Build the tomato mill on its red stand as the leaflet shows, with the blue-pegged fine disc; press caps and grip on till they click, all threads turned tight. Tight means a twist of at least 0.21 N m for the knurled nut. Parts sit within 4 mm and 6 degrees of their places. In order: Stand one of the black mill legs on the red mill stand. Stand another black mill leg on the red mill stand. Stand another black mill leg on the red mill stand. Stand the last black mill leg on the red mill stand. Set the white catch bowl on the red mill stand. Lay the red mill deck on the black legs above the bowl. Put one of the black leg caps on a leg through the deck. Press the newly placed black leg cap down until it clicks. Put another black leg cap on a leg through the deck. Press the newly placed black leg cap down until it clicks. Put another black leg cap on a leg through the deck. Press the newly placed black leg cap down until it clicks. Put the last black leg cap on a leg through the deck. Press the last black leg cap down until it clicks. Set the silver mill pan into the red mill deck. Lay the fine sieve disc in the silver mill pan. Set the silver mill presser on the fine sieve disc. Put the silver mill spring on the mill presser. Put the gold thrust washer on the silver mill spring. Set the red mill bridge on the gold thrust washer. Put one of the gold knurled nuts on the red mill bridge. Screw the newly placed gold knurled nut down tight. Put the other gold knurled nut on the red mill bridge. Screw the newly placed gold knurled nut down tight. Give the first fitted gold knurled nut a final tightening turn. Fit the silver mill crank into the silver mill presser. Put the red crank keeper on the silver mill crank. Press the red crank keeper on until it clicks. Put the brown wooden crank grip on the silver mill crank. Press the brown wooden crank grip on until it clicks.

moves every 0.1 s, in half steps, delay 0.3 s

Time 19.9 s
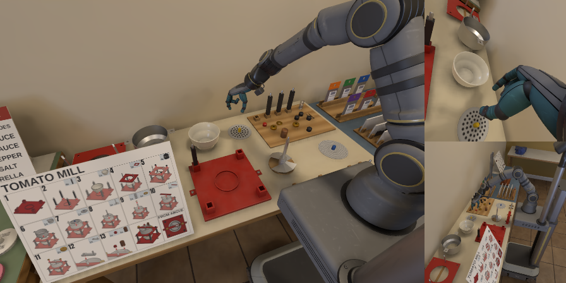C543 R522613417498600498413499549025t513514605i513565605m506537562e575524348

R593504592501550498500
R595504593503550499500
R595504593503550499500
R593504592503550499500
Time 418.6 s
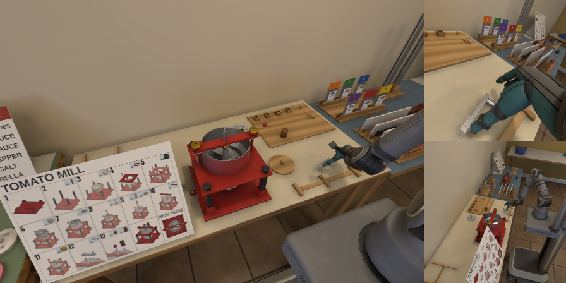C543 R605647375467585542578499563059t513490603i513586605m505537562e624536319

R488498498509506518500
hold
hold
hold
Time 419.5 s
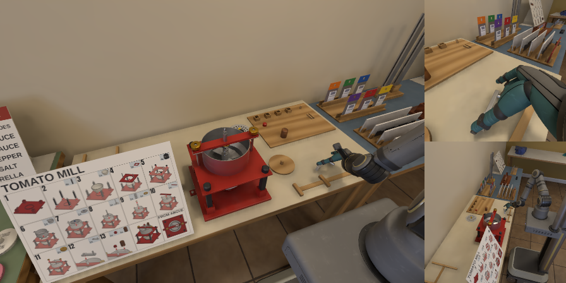C543 R601646375457574551581508558059t513490603i513586605m505537562e630541318

R500528500500500500500
R502524501
R500518500
R499512502
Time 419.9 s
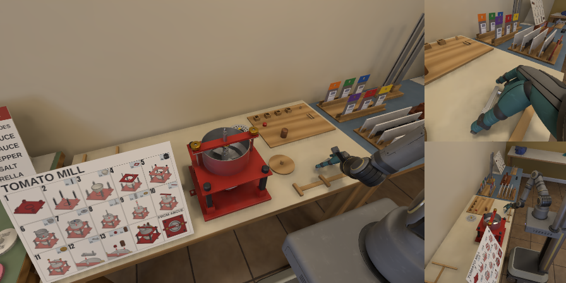C543 R601651374457575550581507559059t513490603i513586605m505537562e631546320

hold
R499504502i500503499
Ri499503499
Ri499503499
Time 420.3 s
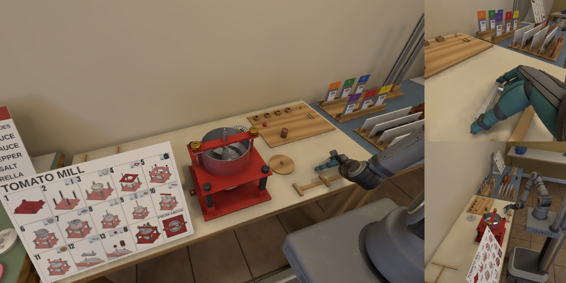C543 R601654375457575551581507559060t513489603i513587605m505537562e632548321

hold
R500500500i500499500
Rt499505501i500495502
Ri500495502
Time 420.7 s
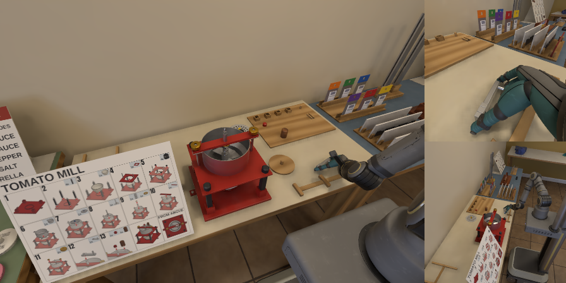C543 R601654375457575550581507559062t513489603i512590603m505537562e632549322

Rt500505501i500491501
Rt500505502i500493502
Rt500511502i500490502m500500498
Rt501517503i501487503m500500497
Rt501517503i501486503
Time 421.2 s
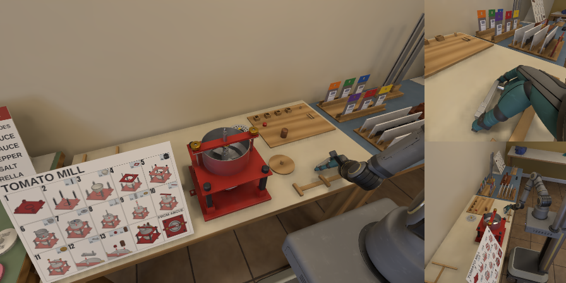C543 R601654374457575550581507558056t513492604i512584605m505537562e632549322

Ri500485502m500500497
Rt500515502i500484502
Rt500507500i500493500m500500497
Ri500497500
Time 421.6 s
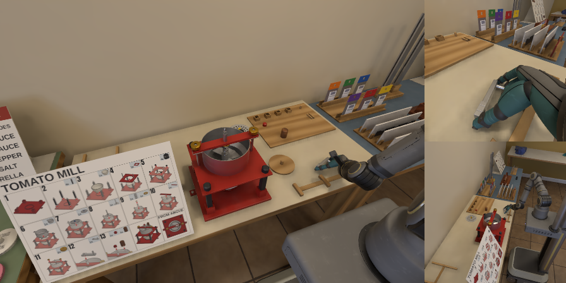C543 R601654374457575550581507558048t513499606i513580606m505537560e632549322

Rt500502500i500497500m500500497
Rt500502500
Rt500502499m500500498
Rm500500498
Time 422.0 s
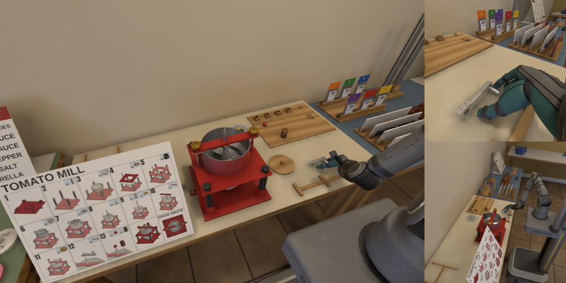C543 R601654374457575551581507558030t513510607i513569607m505537556e632549322

Ri500498499m500501498
Rt500502499i500495499
Rt500509498i501489497
Rt500520496i501480495
Rt500517496
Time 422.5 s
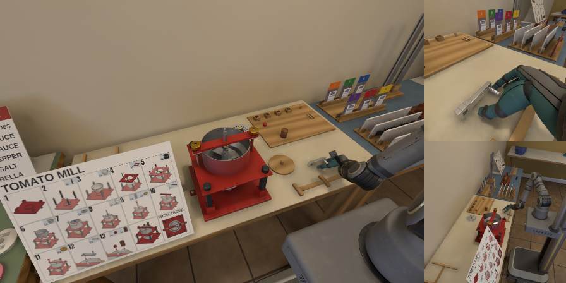C543 R601654374457575550581507558027t514513606i513567607m505538553e632549322

Rt499498501i499502501m500499507
Rt499496502i498503503m500499510
Ri499505502m500499508
Rt501507498i501493498m500500502
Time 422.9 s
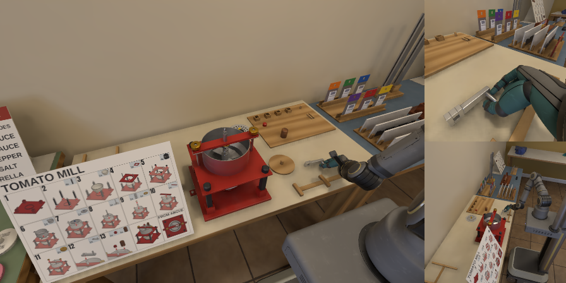C543 R601654374457575550581507558001t513529602i514548603m505538553e632549322

Rt501515496i502486496m500500497
Rt500503500i500498500m500500501
hold
R500494500m500500502
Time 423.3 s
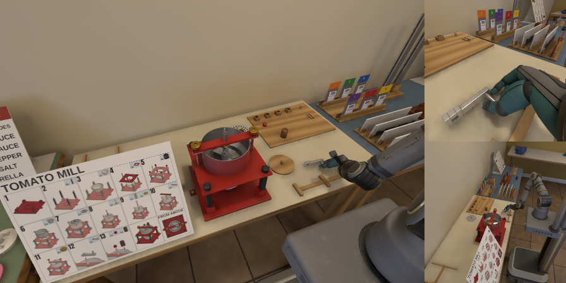C543 R601654374457575550581507558004t513527604i513551604m505537561e632549322

R500484500t500498500i500501500m500500499
R499468502501498498500t500496500i500503500m500500499
R499450504t500490500i500510500
R495440507498490493500t500484501i500516501m500500501
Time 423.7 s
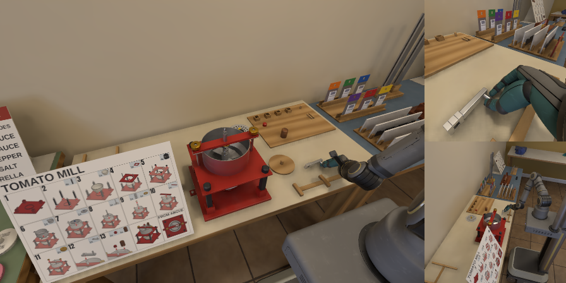C543 R601654374457575550581507558002t513528604i513550605m505536562e632548321

R492438510496480488500t500481501i499520501
R487450514496470482500t500480500i499520500
R483464518495464477500t500480500i500519500
R483478519494460475500t500481498i500517498
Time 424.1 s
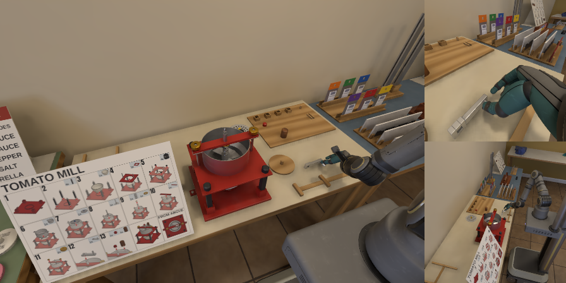C543 R601647375457576549579506560019t513517605i513562605m506536561e628539318

R482486521495458473500
R482492521493458472500
R482494521495458473500i500503499
R482494521492458474500
